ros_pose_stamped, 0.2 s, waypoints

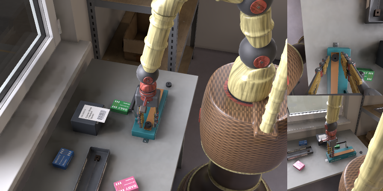R 410 81 827, 0 0 -100, 100 -1 0, 42. Camera 233 1126 2098, 13 -68 -72, -99 -17 -1
pose: {position: {x: 0.4100, y: 0.0809, z: 0.8265}, orientation: {x: -0.712, y: -0.702, z: 0.001, w: 0.000}}
gripper: {position: 0.0421}

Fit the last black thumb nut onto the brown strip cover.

pose: {position: {x: 0.4089, y: 0.0716, z: 0.8474}, orientation: {x: -0.665, y: -0.747, z: -0.003, w: 0.001}}
